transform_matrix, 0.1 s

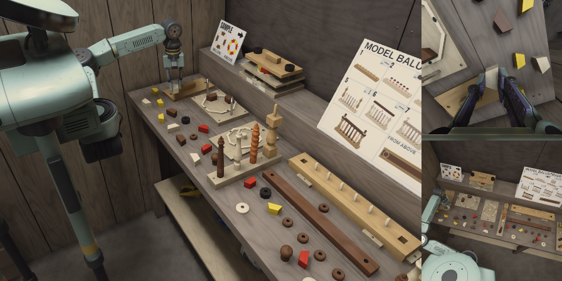R 638 354 83, 0 1 -100, -92 39 0, 23. Base. Camera 113 -821 763, 41 68 -61, 86 -51 0
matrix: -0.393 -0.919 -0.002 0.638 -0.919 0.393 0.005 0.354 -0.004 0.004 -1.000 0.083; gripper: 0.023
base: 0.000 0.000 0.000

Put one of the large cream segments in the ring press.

matrix: -0.532 -0.847 0.006 0.676 -0.847 0.532 0.001 0.308 -0.004 -0.005 -1.000 0.085; gripper: 0.000
